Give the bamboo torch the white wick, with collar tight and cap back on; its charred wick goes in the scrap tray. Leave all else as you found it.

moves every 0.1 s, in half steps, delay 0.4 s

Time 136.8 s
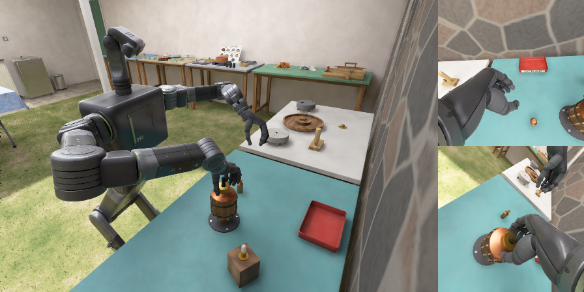C530 R501632408499600500549501587054t515512625i521581626m504581625r488581622l472583609e427566344 L536615457493590458401500515028t515474625i521432625m504431626r488431622l473429609e505588559

R496498502500554500500e508498506
R499500502500564500500e515540489
R501498498500584500500e531552495
R503498500501600498500
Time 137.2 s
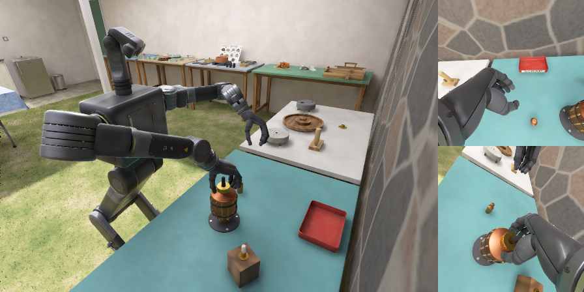C530 R501632408500600500586500551053t515513625i521581626m504581625r488581622l472583609e427548351 L536615457493590458401500515028t515474625i521432625m504431626r488431622l473429609e506589559

R503496500500608497500
R503496502498610499500e574490568
R502498501500610500500e574490578
R500498500500610500500
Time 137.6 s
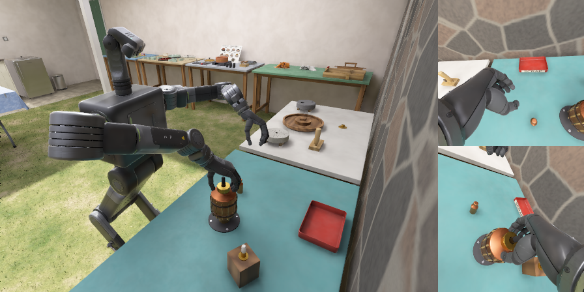C530 R501632409499600500600501509053t515513625i521581626m504581625r488581622l472583609e430553351 L536615457493590458401500515028t515474625i521432625m504431626r488431622l473429609e506589559

R498498499500610500500e563504577
R498498499499604502500
R497498498499594502500e542512558
R497500498500570500500t500505500i500495500m500495500r500495500l500494500e527504544
